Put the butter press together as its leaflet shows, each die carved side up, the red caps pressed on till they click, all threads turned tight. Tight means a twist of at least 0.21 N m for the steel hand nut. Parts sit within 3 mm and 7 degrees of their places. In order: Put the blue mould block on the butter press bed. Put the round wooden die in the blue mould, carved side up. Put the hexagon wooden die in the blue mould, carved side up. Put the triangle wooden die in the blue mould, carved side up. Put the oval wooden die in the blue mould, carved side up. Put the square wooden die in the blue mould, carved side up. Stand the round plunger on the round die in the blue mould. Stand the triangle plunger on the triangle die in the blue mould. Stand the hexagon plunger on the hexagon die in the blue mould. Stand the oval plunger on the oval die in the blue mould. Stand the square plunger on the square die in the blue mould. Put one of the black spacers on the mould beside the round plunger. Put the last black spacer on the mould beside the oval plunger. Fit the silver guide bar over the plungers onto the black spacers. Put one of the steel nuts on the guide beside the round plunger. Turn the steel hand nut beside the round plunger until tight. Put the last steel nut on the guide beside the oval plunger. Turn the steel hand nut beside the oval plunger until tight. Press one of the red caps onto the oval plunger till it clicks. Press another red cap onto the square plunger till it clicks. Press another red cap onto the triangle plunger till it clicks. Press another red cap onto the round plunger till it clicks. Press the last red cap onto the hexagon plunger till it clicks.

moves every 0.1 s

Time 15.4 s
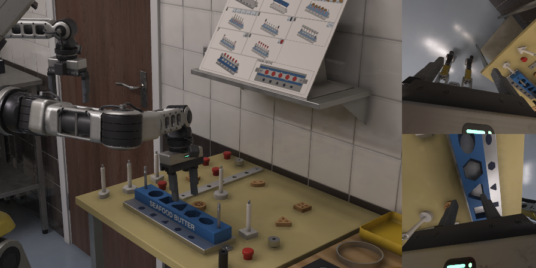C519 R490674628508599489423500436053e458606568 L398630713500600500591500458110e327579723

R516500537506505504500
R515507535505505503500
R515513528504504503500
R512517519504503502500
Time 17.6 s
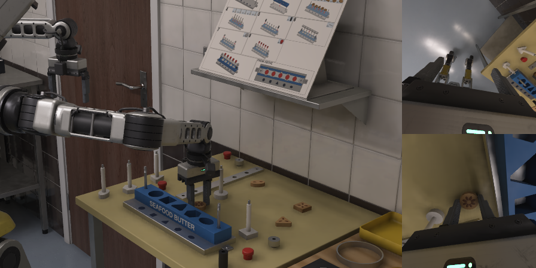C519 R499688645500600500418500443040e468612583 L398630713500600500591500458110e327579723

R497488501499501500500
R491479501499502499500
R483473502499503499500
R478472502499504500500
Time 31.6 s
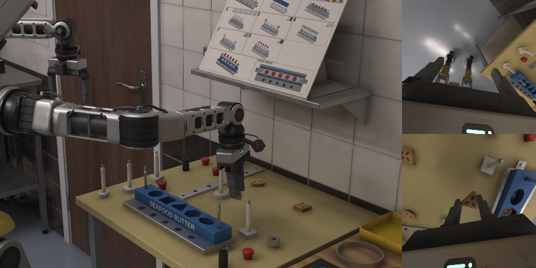C519 R525670626511599495456501410036e466610580 L398631713500600500591500458110e327579723

R449500495499516499500
R450502495498516498500
R450503496498516498500
R451505496497515498500
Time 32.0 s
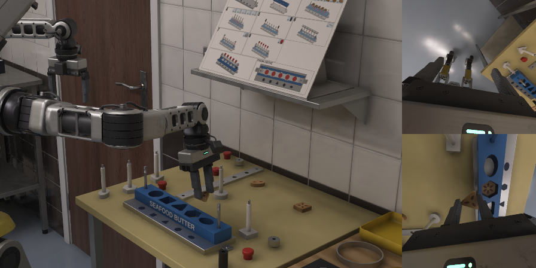C519 R500671624513599489433501425036e459605569 L398630713500600500591500458110e327579723

R458506497497513499500
R468506499498511499500e495500494
R481509500499507500500
R491510500500503500500
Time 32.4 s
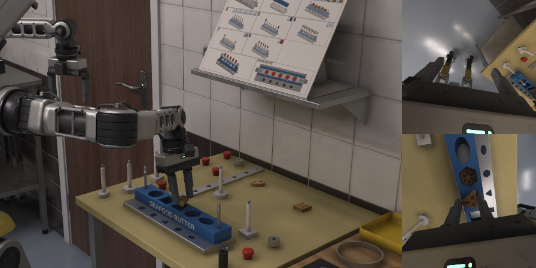C519 R488674623513598485424500435036e456604566 L398630713500600500591500458110e327579723

R497507500
hold
R500500500
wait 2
R500502500
R500504500
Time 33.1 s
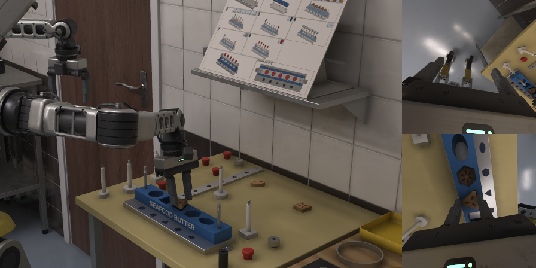C519 R488675623513598485424500435036e456604566 L398630713500600500591500458110e327579723

R500505500
R500506500
hold
hold
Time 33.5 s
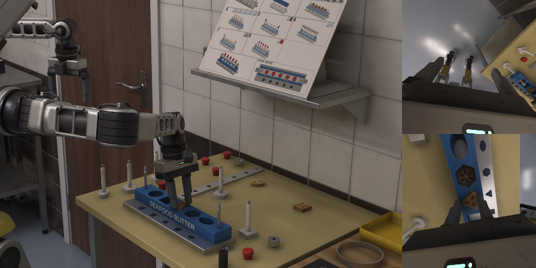C519 R488678623513598485424500435036e456604566 L398630713500600500591500458110e327579723

hold
R500500500500500500510
hold
hold
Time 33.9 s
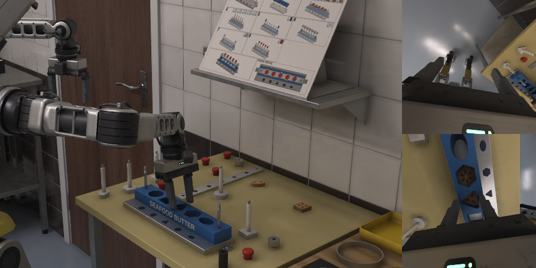C519 R488678623513598485424500435046e456604566 L398630713500600500591500458110e327579723

hold
R500496501
R502489502499499499500
R508485507499497498500
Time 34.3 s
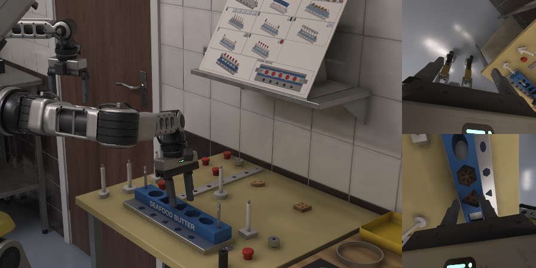C519 R488675624514598484424500435046e456604566 L398630713500600500591500458110e327579723

R518486515498493498500
R529489523497489497500
R538491529498485497500
R542495533498483497496
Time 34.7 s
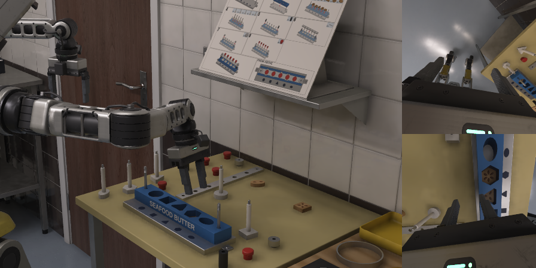C519 R500670633520597484435501424046e463608575 L398630713500600500591500458110e327579723

R543499534498482497500
R542504535499481497500
R541509535499480497500
R538512536499481498500
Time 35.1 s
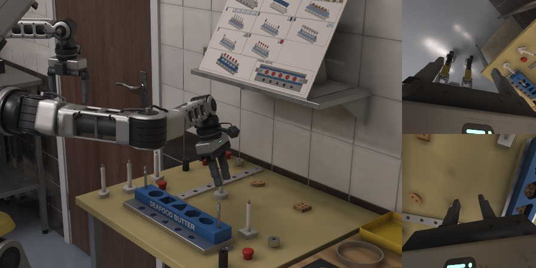C519 R518672648527596489459501409042e471614590 L398630713500600500591500458110e327579723

R536513538499481498500
R533514541499481497500e508510540
R530514543499481496500e506510544
R529511546500481496500
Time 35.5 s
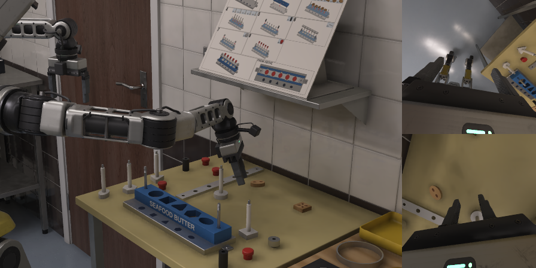C519 R532677666531595495486500401042e475620608 L398630713500600500591500458110e327578723

R525511547500482496500
R521507542500485495500
R515504532501489494500
R510502519501494495500
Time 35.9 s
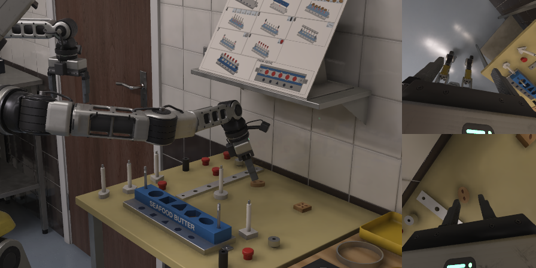C519 R541681683537593503508500400042e474623627 L398631713500600500591500458110e327578723

R505501507
hold
R500500500
R500500500
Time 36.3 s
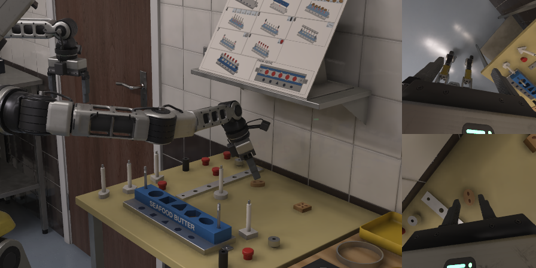C519 R542681685539592504510500400042e473624629 L398630713500600500591500458110e327578723

R502504501
R505510501500501500500
R506513501
R506513501
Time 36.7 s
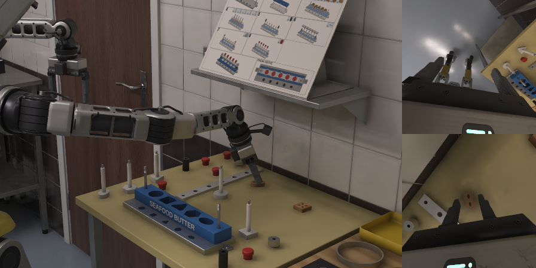C519 R544685685539592503509500400042e472625632 L398630713500600500591500458110e327578723

R505510501
hold
hold
hold
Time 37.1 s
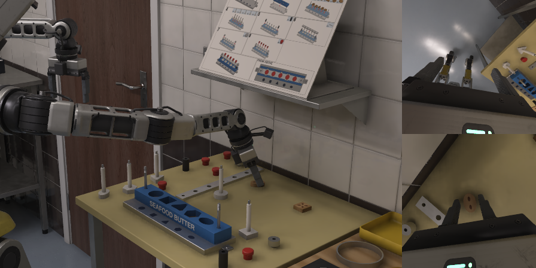C519 R545687686539592503509500400042e471626635 L398630713500600500591500458110e327578723

R500500499500500500460
R500500500500500500460
R500500500500501500471
hold
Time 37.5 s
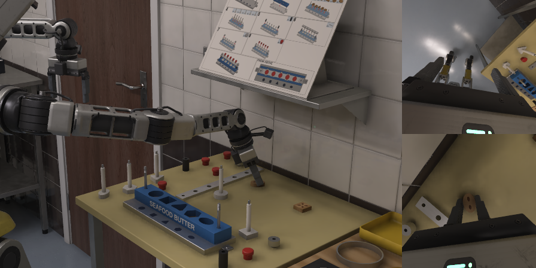C519 R545687685539592503508500400028e471626635 L398630713500600500591500458110e327578723

R500497499
R499492496
R497490489500503500500
R495491478501506501500
